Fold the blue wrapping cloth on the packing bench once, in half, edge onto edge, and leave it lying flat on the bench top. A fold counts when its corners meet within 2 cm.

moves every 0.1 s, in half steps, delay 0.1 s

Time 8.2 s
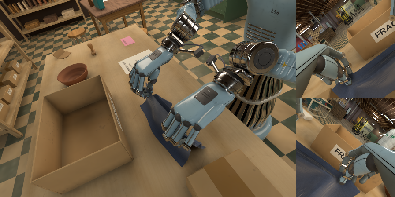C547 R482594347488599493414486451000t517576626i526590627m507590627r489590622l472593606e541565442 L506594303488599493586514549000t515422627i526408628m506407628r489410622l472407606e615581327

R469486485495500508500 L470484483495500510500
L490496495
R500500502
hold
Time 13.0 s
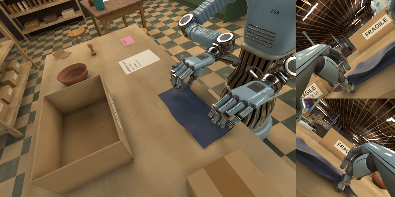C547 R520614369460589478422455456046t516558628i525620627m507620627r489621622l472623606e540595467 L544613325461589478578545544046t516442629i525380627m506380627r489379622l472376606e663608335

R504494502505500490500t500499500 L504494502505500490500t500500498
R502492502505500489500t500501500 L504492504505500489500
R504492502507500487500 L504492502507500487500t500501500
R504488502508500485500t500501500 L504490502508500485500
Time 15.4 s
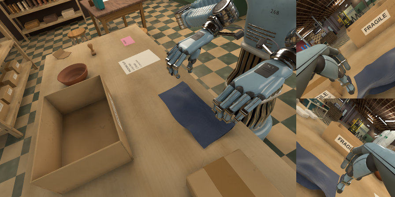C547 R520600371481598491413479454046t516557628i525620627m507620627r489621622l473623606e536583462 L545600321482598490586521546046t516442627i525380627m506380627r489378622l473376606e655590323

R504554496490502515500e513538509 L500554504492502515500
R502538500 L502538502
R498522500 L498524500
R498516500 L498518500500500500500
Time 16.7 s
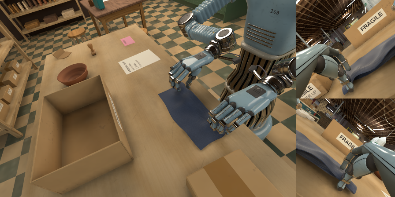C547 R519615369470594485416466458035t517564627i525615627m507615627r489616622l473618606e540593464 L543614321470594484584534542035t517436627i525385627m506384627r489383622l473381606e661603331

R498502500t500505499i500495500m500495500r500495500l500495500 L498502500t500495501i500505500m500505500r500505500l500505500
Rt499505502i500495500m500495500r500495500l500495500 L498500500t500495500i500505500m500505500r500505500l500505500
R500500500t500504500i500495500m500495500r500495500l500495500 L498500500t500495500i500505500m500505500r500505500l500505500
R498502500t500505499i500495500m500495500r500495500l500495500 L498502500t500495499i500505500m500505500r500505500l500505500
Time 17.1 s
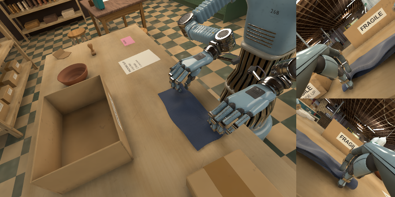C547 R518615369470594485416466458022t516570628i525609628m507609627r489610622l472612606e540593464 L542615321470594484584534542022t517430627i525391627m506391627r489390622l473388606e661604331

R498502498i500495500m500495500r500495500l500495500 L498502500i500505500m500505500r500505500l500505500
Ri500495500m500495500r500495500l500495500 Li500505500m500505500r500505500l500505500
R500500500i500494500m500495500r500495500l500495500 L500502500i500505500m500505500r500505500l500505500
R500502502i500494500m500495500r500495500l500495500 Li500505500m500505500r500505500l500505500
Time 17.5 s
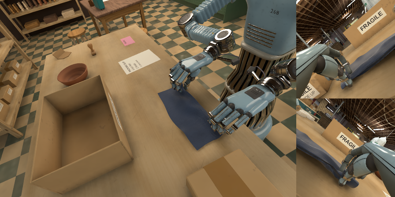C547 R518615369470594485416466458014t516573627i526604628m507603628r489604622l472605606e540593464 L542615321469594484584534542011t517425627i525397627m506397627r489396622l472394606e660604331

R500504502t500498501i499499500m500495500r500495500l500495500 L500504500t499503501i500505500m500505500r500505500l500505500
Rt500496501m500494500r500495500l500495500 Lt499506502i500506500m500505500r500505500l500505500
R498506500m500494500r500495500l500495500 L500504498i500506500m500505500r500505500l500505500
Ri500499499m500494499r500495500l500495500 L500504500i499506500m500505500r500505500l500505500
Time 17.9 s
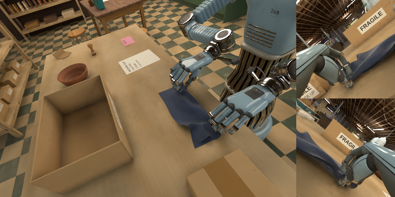C547 R518615369470594484416466458012t516572628i525604628m507597628r489597622l472599606e540593464 L542615321469594484584534542009t516429628i526403628m506404627r489403622l472401606e660604331

Rm500494499r500495500l500495500 Li499506500m500505500r500505500l500505500
Rm500494499r500495500l500496500 Li499507500m500505500r500505500l500505500
Rt500503499i500499500m500499500r500499500l500501500 Lt500499499i499502499m500500499r500504500
Rt500510497i500496499m499499499l500501500 Lt501490496i499508498m500504499
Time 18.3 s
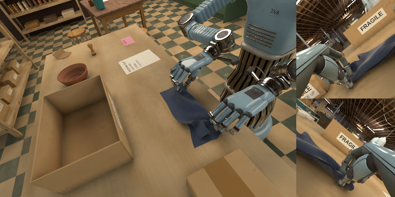C547 R518615369470594484416466458009t516572628i525603627m507592627r489592622l472594606e540593464 L542615321469594484584535542005t516430628i525407628m506409627r489408622l472406606e660604331

Rt501513496i499494499m499498499r499500500 Lt501487496i499508498m500504499
Rt501511497i499494499r500499500 Lt501488496
L500500500
Lm500502500
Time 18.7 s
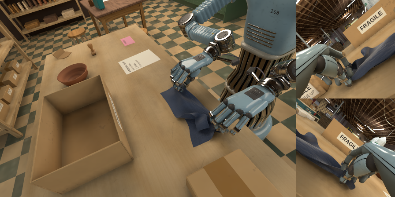C547 R518616369470594485416466458001t516579626i524599627m506594627r489592622l472595606e540593464 L542616321469594484584534542000t515423625i526409628m506412626r489410622l472407606e661604331

hold
hold
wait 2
R498490500500500502500 L498492500500500502500
R496478500498500504500 L498478500498500504500
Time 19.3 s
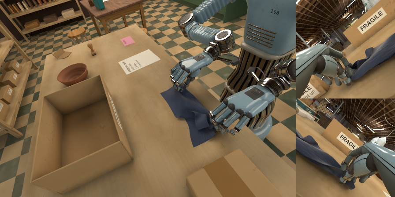C547 R518616369469594485416466458001t516578626i524599627m506594627r489591622l472595606e540593464 L542615320469594484584535542000t515421625i526409628m506412626r489410622l472407606e660604331

R494470497497500506500 L494468497497500506500
R492464497497500508500 L492464497497500508500i497507497
R490464495495500508500e492480497 L490466497497500506500
R490470495 L490468497498502504500
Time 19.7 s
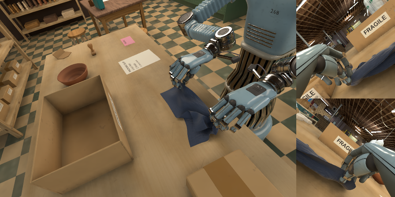C547 R516609368465592483418461459001t516579626i524599627m506594627r489591622l472595606e539590464 L540609320465592483582539542000t515421625i526409628m507412627r489410622l472407606e659603330

R494482497 L494480497
L498494498498500502500
R500498502500500502500
hold
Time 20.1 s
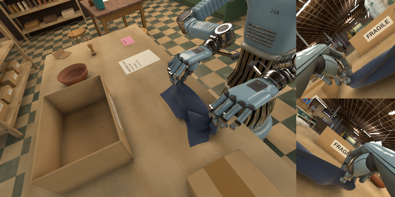C547 R515606367464592482418460459001t516579626i524599627m506594627r489591622l472595606e538588463 L539605319464591482582541541000t515421625i525409628m507412627r489410622l472407606e658602330

hold
hold
hold
R489480493500500498500 L487478494502500498500
R473460485502500496500 L473460487502500496500
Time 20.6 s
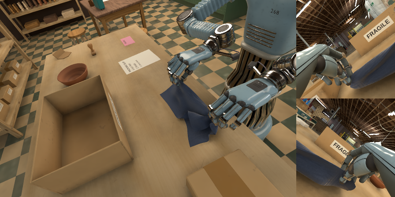C547 R514604367464591482418460459001t516579626i524599627m506594627r489591622l472595606e538588463 L538604319464592482582540541000t515421625i525409628m507412627r489410622l472407606e657601329

R462452482503500494500 L462452482503500494500
R460458482503500492500 L460456482503500494500
R475472489 L475472489502500496500
L492490495
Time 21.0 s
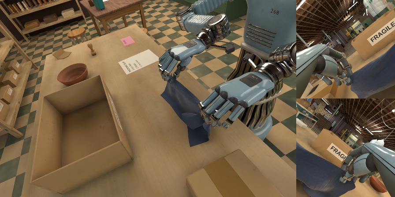C547 R507596363468593484416464458001t516579626i524599627m506594627r489591622l472595606e536581460 L530595315468593484583536542000t515421625i525409628m507412627r489410622l472407606e647594325

R500498500 L502498500
hold
hold
hold
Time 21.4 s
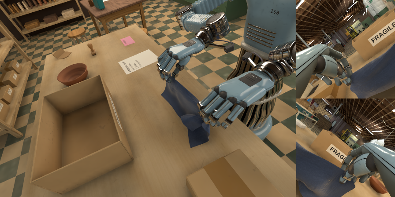C547 R507596363468593484417464458001t516579626i524599627m506594627r489591622l472595606e537581460 L531595315468593484583536542000t515421625i525409628m507412627r489410622l472407606e647594325

R502500502
hold
hold
R502500500 L510510505e512500499
R506500499 L521522510498500502500
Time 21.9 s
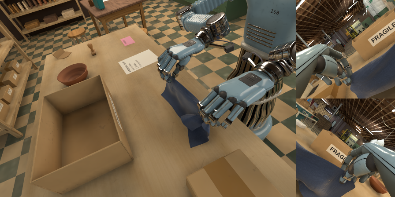C547 R507596363468593484417464458001t516579626i524599627m506594627r489591622l472595606e536582460 L531596315468593484583536542000t515421625i525409628m507412627r489410622l472407606e648594325

R510498499e498492498 L527532513498500504500
R510498499e498492498 L527534515498500504500
L519524510
L508510505500500502500
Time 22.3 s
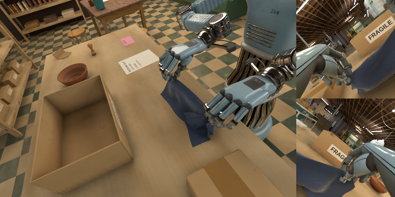C547 R509596363468593484417464458001t516579626i524599627m506594627r489591622l472595606e536581459 L536603318465592482582539541000t515421625i525409628m507412627r489410622l472407606e655599327

R500498500
L500500502
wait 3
L500500502
hold
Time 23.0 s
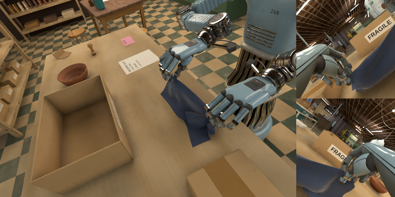C547 R509596363468593484417464458001t516579626i524599627m506594627r489591622l472595606e536581459 L536603318465592482582539541000t515421625i525409628m507412627r489410622l472407606e655600328

hold
L500500500
Lt502494498
Lt501499501i499501499m500496501r500495501l500496501
L502500500t501510503i501486500m501487501r500483502l499485502
L506502499500500498500t501521503i501477500m501472501r500477502l499476502
L508502497500500496500t500522502i500473500m500471500r500475499l500475499
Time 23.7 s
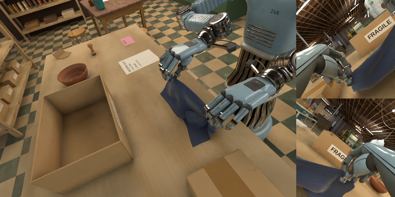C547 R509596363468593484417464458001t516579626i524599627m506594627r489591622l472595606e536581459 L537603318465592482582539541018t516431627i526396628m507397628r489394624l471392609e655599328

L511500495503500494500t500514500i499481499l500482498
L511498495505500492500m499491499r500490498l501490498
L513498493505500492500
L515494492503500492500t501498498
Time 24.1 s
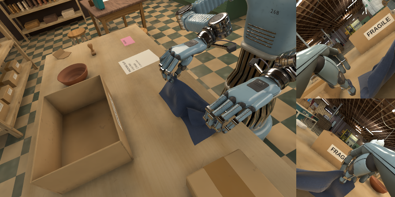C547 R509596363468593484417464458001t516579626i524599627m506594627r489591622l472595606e536581459 L539604317470594485584534542052t516446629i525377627m507377628r489377622l472373606e657596326

L515494494503500490500t500499499
L513492495505500489500
L508494497505500492500
hold
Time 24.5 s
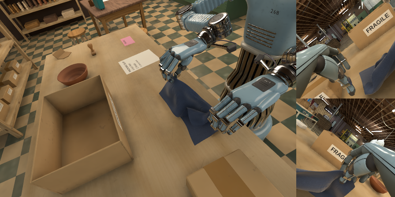C547 R509596363468593484417464458001t516579626i524599627m506594627r489591622l472595606e536581459 L542602315476596488586526543051t516445628i525377627m506377627r489376622l472373606e657591324

hold
hold
hold
hold
hold
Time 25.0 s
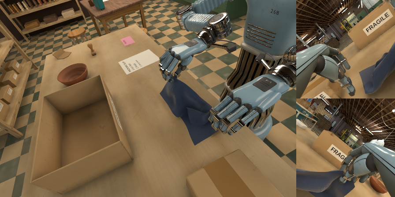C547 R509596363468593484417464458001t516579626i524599627m506594627r489591622l472595606e536581459 L542602315476596488586526543051t516445628i525377627m506377627r489376622l472373606e657591324

hold
L510500517495494508500t500498499i500503500m500503500r500503500l500503500
L520502534490486515500t500499500i500502500m500501500
L525508549488484519500t500498500i500502500m500502500
L520514557488484519500t500497500i500502500
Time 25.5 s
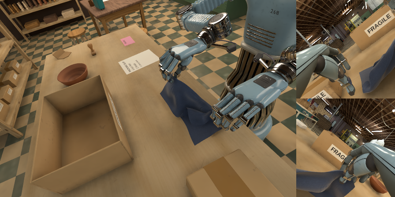C547 R509596363468593484417464458001t516579626i524599627m506594627r489591622l472595606e536581459 L545603320470594482581535547048t516444628i525379627m506378627r489379622l472376606e659599328

L514518554488484519500t500501500i500501500m500500499
L509518543488484519500t500498500i500502500m500501500
L505512527493490511500t500500499i500499500
Li500499500
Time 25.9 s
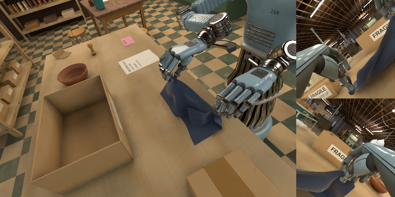C547 R509596363468593484417464458001t516579626i524599627m506594627r489591622l472595606e536581459 L547606329461587471570549552046t516443628i525380627m506379627r489379622l472376606e659612337

Lt500501500
Lt500502500
hold
L498498500500502498500e503488490
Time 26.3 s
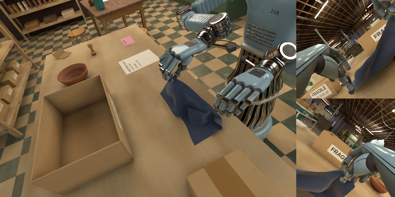C547 R509596363468593484417464458001t516579626i524599627m506594627r489591622l472595606e536581459 L547606330460587470569550553046t516442627i525380627m506380627r489379622l472376606e658613338

L494488495503512492500
L491478489506522483500
L486474484506526479500
L480470484506528479500
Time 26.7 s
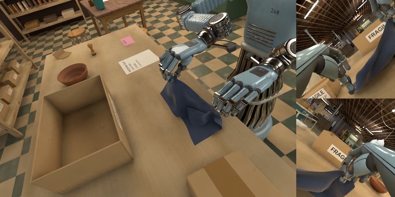C547 R509596363468593484417464458001t516579626i524599627m506594627r489591622l472595606e537581459 L545603328467591477580540544046t516442627i525380627m506380627r489379622l472376606e659601329

L474468483506528479500
L466468482506526481500
L458474481506526481500
L452482481506526479500
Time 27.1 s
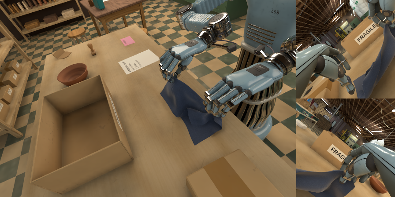C547 R509596363468593484417464458001t516579626i524599627m506594627r489591622l472595606e537581459 L540598325477596486592526530046t516442627i525379627m506380627r489379622l472376606e656587322

L450488480506526481500
L452494483506526481500
L455500487506526481500
L459504491506526481500
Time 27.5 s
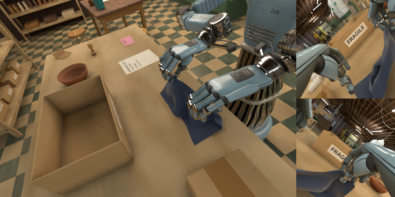C547 R509596363468593484417464458001t516579626i524599627m506594627r489591622l472595606e537581459 L530596321491599495599510511046t516442627i525379627m506380627r489379622l472376606e644576319

L462506494506526481500
L470504497504524482500
L484502498503516488500
hold
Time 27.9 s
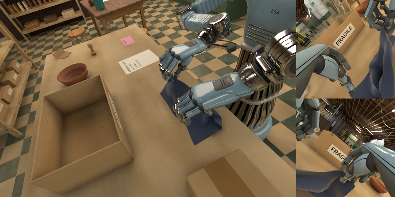C547 R508596363468593484417464458001t516579626i524599627m506594627r489591622l472595606e537581459 L523597320506600500599494491046t516442627i525379627m506380627r489379622l472376606e628573320

L500500500
hold
R500500502
R500500502500498500500 L502498502498496500500t500495499i500505500m500505500r500505500l500505500
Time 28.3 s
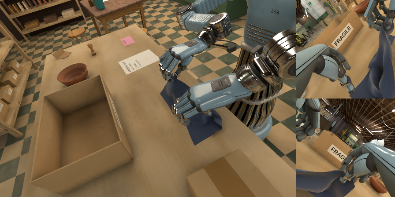C547 R509596363468593484417464458001t516579626i524599627m506594627r489591622l472595606e537581459 L523597320506600500599494491046t516442627i525379627m506380627r489379622l472376606e627573320

R500498502500490500500 L503500506500484500500
R500498502500484500500 L505502513500470500500t500495499i500505500m500505500r500505500l500505500
R502500502500480500500 L504506519500464498500t500499500i500501500m500501500r500504500l500504500
R502500502500480500500 L506508521500464498500t500497500i500502500m500501500
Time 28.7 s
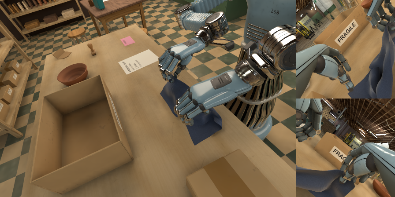C547 R509596363470593481422464450001t516579626i524599627m506594627r489591622l472595606e535581464 L524598322506600501599494511034t517435627i525385627m506385627r489385622l472382606e629573320

R500500504500480500500 L506512521500464498500t500499500i500503500m500503500
R500498502500480500500 L506516521500464498500t500497500i500502500m500501500
R498498502500488500500 L504518517500464498500t500494499i499504499m500502499
L503520512500464498500t500501500i500501500m500501500
